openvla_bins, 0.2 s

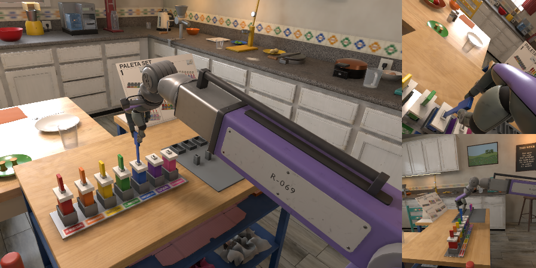R -184 6 837, -4 88 47, -63 -39 68, 1, tips 15 31 122, 16 63 122, 7 32 70, -8 29 64, -17 31 57. Base. Camera 589, 4 -89 -46

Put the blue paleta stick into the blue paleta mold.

127 145 137 128 128 128 0 128 128 128 128 128 128 128 128 128 128 128 128 128 128 128 128 128 128
